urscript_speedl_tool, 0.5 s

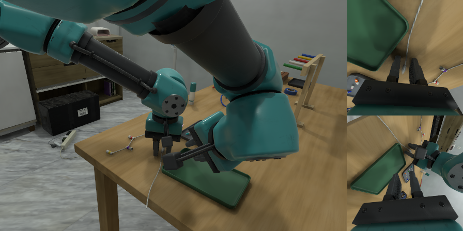R 75 269 394, -29 66 70, -56 -70 43, 23. L -2 377 529, -1 100 0, -99 -1 11, 24. Camera 1172, 4 45 89, 100 -8 0

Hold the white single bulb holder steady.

speedl(in_tool([0.000, 0.000, 0.000, 0.00, 0.00, 0.00]), a=5) # right
rq_move(194) # right
speedl(in_tool([0.000, 0.000, 0.001, 0.00, 0.00, 0.00]), a=5) # left
rq_move(255) # left
